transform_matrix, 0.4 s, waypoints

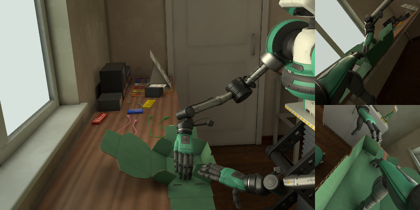R 485 -9 764, 10 1 -99, 3 100 2, 96, tips 14 -28 113, 21 121 114, 4 123 114, -12 123 111, -29 119 91. L 388 142 765, 43 -39 -82, -62 53 -58, 96, tips 15 36 106, 21 -129 107, 4 -131 108, -13 -131 105, -30 -123 86. Base. Camera 571 1081 1371, 1 -96 -30, -100 0 -5
right matrix: -0.994 0.031 0.105 0.485 0.032 0.999 0.012 -0.009 -0.105 0.015 -0.994 0.764; gripper: 0.096; thumb: 0.014 -0.028 0.113; index: 0.021 0.121 0.114; middle: 0.004 0.123 0.114; ring: -0.012 0.123 0.111; little: -0.029 0.119 0.091
left matrix: -0.653 -0.623 0.430 0.388 -0.757 0.527 -0.386 0.142 0.014 -0.578 -0.816 0.765; gripper: 0.096; thumb: 0.015 0.036 0.106; index: 0.021 -0.129 0.107; middle: 0.004 -0.131 0.108; ring: -0.013 -0.131 0.105; little: -0.030 -0.123 0.086
base: 0.000 0.000 0.000

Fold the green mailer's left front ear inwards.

right matrix: -0.995 0.028 0.092 0.484 0.030 0.999 0.018 -0.012 -0.092 0.020 -0.996 0.752; thumb: 0.015 -0.025 0.116; index: 0.021 0.120 0.115; middle: 0.004 0.121 0.115; little: -0.029 0.118 0.091
left matrix: -0.665 -0.616 0.422 0.386 -0.746 0.536 -0.394 0.127 0.016 -0.578 -0.816 0.762; index: 0.021 -0.131 0.106; middle: 0.004 -0.130 0.108; ring: -0.013 -0.131 0.104; little: -0.031 -0.125 0.083
base: 0.000 0.000 0.001
